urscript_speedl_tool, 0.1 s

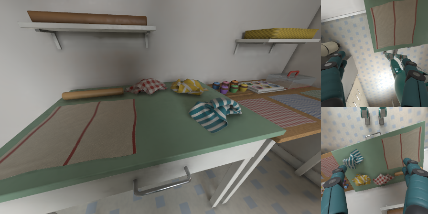R -1 -168 242, 0 100 0, -100 0 0, 126, tips 0 -75 146, 12 74 147, -12 74 147. L -440 -153 204, -1 100 0, 100 1 1, 126, tips 0 75 145, 12 -74 147, -12 -74 147. Base. Head 0 31. Camera 1067, 0 52 85, 100 0 0

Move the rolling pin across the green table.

speedl(in_tool([0.000, 0.000, 0.000, 0.00, 0.00, 0.00]), a=5) # right
rq_move(0) # right
set_thumb([0.000, 0.000, 0.000]) # right
set_index([0.000, 0.000, 0.000]) # right
set_middle([0.000, 0.000, 0.000]) # right
speedl(in_tool([0.000, 0.000, 0.000, 0.00, 0.00, 0.00]), a=5) # left
rq_move(0) # left
set_thumb([0.000, 0.000, 0.000]) # left
set_index([0.000, 0.000, 0.000]) # left
set_middle([0.000, 0.000, 0.000]) # left
set_base([0.063, 0.149, 0.22])
set_head([0.00, 0.00])
